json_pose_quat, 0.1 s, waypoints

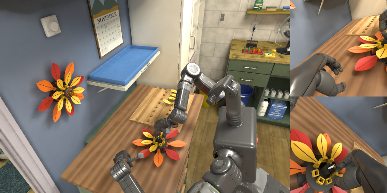R 445 11 66, 0 -6 -100, 100 -9 1, 1, tips 15 35 124, 16 57 126, 7 45 63, -10 43 56, -22 42 50. L 533 249 63, -8 -37 -93, -78 60 -17, 26, tips 15 -26 124, 24 -68 126, 6 -67 125, -10 -40 66, -21 -39 60. Base. Camera 145 752 920, 38 -73 -57, -90 -42 -6
{"right": {"position": [0.445, 0.011, 0.066], "rotation": [0.024, 0.739, 0.673, -0.020], "gripper": 0.001, "thumb": [0.015, 0.035, 0.124], "index": [0.016, 0.057, 0.126], "middle": [0.007, 0.045, 0.063], "ring": [-0.010, 0.043, 0.056], "little": [-0.022, 0.042, 0.050]}, "left": {"position": [0.533, 0.249, 0.063], "rotation": [0.119, 0.419, -0.887, 0.152], "gripper": 0.026, "thumb": [0.015, -0.026, 0.124], "index": [0.024, -0.068, 0.126], "middle": [0.006, -0.067, 0.125], "ring": [-0.010, -0.040, 0.066], "little": [-0.021, -0.039, 0.060]}, "base": [0.000, 0.000, 0.000]}

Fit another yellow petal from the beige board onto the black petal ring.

{"right": {"position": [0.445, 0.011, 0.065], "gripper": 0.002, "thumb": [0.015, 0.034, 0.124], "index": [0.016, 0.058, 0.126]}, "left": {"position": [0.534, 0.249, 0.064], "middle": [0.006, -0.068, 0.125], "ring": [-0.010, -0.040, 0.067]}}
